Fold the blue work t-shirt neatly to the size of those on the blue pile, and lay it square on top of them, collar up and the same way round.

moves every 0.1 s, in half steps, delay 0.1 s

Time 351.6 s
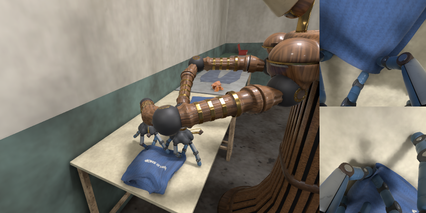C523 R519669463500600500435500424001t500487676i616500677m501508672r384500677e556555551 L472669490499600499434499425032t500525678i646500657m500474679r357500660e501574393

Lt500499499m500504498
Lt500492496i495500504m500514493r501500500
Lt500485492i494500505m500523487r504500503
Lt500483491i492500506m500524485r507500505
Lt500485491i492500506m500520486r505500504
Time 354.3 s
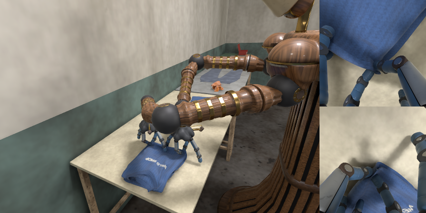C523 R522664467499600500435500424001t500487676i616500677m501508672r384500677e558551555 L475664493500600500434500425002t500514675i616500677m500492672r384500677e501572395

R520488529e511486526 L522488528
R524492532e511486526 L524490532e497496527
R529492533e512490530 L527490534e496494533
R531492535500502500500e515492534 L531490537e498498531
R533494536e517494535 L536496538500502500500e498506535
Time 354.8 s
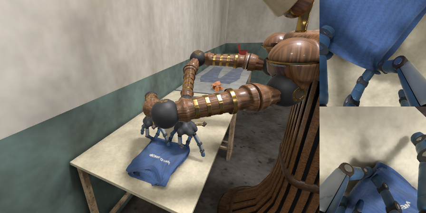C523 R528662475499600500434499425001t500487676i616500677m501508672r384500677e562547564 L481662502500600500434500425002t500514675i616500677m500492672r384500677e500571402

R534494538e517492537 L536494540e497504539
R536496538e519492537 L536494540e499504537
R536496538e519494535 L538494540e499506539
R536496538500502500500e521494535 L538496540e501506538
R535498536e521494535 L536496540502502500500e501506538
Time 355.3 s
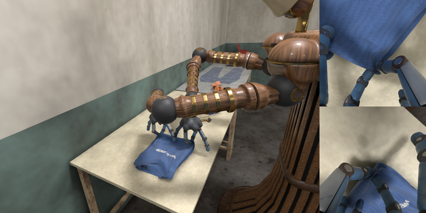C523 R537661486499600500433499425001t500487676i616500677m501508672r384500677e568543574 L491661513500600500434500425002t500514675i616500677m500492672r384500677e500571411

R535498536e520494533 L534498538e501506536
R535498536e523494534 L535498536500500500500
R535498536e522494530 L535498534
R535498536 L535496534
R535498534 L535496534
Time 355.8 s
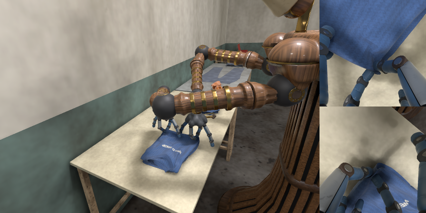C523 R547661496499600500433499426001t500487676i616500677m501508672r384500677e574540583 L500661523500600500433500425002t500514675i616500677m500492672r384500677e500571420

R537498534500498498500 L537498534
R537498534 L537500534
R535500534e526490528 L537498534500498500500
R537500534 L537498532
R537498534 L535498532e507498537
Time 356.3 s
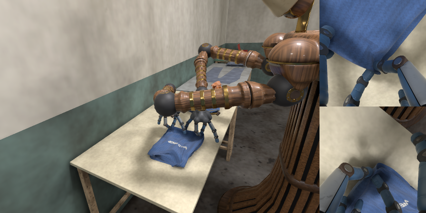C523 R557661505499600499434499425001t500487676i616500677m501508672r384500677e582538592 L510660532500600500434500425002t500514675i616500677m500492672r384500677e502573430

R535498534 L535498532
R535498534 L535498532
R537500534502498500500 L535498534
R535500536e532488529 L533498534
R533498536e533484526 L533498532502498500500
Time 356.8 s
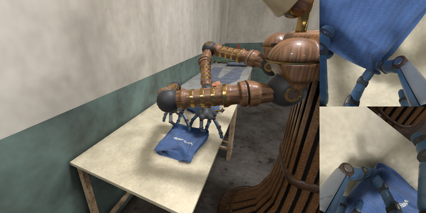C523 R566661515499600500435500424001t500487676i616500677m501508672r384500677e591536600 L519660542500600500434500425002t500514675i616500677m500492672r384500677e505573440

R533498536500498500500e538486529 L533498532
R531498537e540490529 L531496533500498502500
R532498539500498500500e542488529 L529496535500498502500
R532498539 L529498535502496500500
R531498537502498500500 L531498533
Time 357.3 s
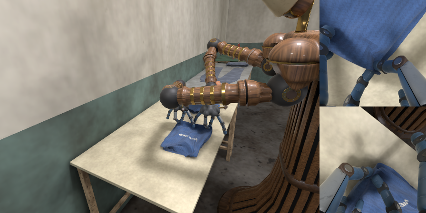C523 R575660526499600499436499423001t500487676i616500677m501508672r384500677e603532608 L528660552500600500436500423002t500514675i616500677m500492672r384500677e508574451

R531498537502498498500 L528498531500498500500
R529498535500496498500e551506533 L526496532500498500500e516500542
R527498534e558522538 L524496530e515498536
R524500530e548516529 L523498526502498502500e514502532
R521500523 L518498521e513502526
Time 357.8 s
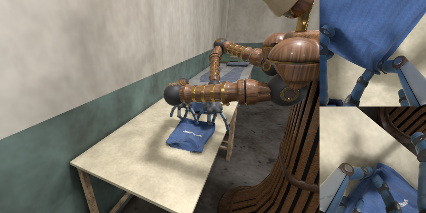C523 R583660537500600499438499422001t500487676i616500677m501508672r384500677e617533617 L535660561500600500438500422002t500514675i616500677m500492672r384500677e513574460

R516498519502498500500 L515498515
R513498516 L510498510500498500500
R510498510 L510496508
R507498507 L507496507
R505498503 L505498503
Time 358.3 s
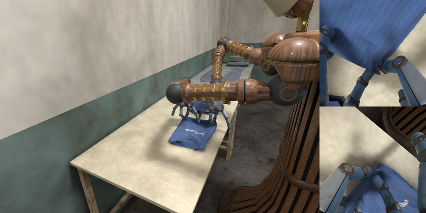C523 R586660541500600500438500421001t500487676i616500677m501508672r384500677e623531618 L538660565499600500439499421002t500514675i616500677m500492672r384500677e515574464

hold
hold
hold
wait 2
R499500496 L499498496
hold
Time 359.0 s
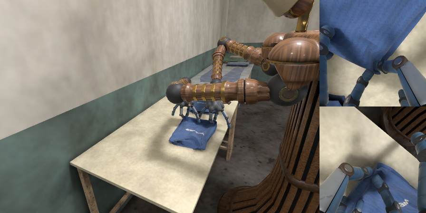C523 R586660541500600500438500421001t500487676i616500677m501508672r384500677e623531618 L538660565499600500439500421002t500514675i616500677m500492672r384500677e515574464

hold
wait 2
R501498496 L501498496
B500499500
R499498494 L499498494 B500498500
R499498492 L499498492 B500497500
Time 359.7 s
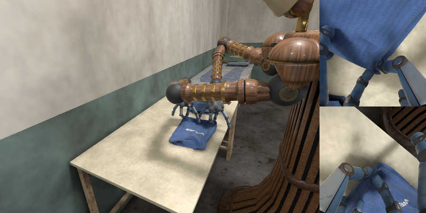C523 R586660541500600500438500421001t500487676i616500677m501508672r384500677e622531619 L538660565499600500439500421002t500514675i616500677m500492672r384500677e515574464

R499500492 L499498492 B500497500
R499500492 L499498492 B500497500
R498498490 L498498490 B500496500
R498498488 L496498489 B500495500
R498498488 L496498489 B500495500
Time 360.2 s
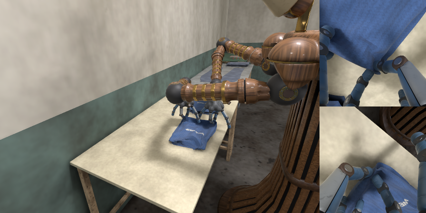C523 R586660541500600500438500421001t500487676i616500677m501508672r384500677e621532620 L538660565499600500439500421002t500514675i616500677m500492672r384500677e515574464

R496498489 L498498488 B500494500
R495498487 L497498486 B500493500
R495500487 L495498485 B500493500
R495500485 L493498483 B500493500
R495498483 L495498483e494496489 B500492500
